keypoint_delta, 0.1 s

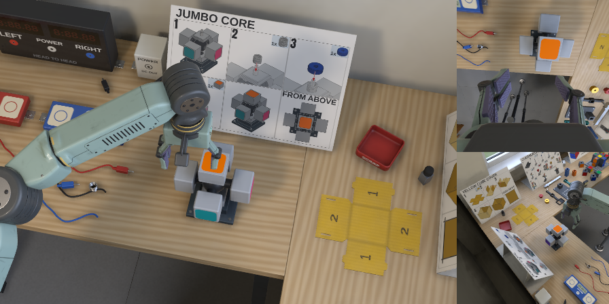R -62 1270 696, -1 100 -1, 99 1 -13, 84. Base. Camera 2278, 1 87 49, 100 -1 0

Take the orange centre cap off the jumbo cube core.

R529522517502500508501500499
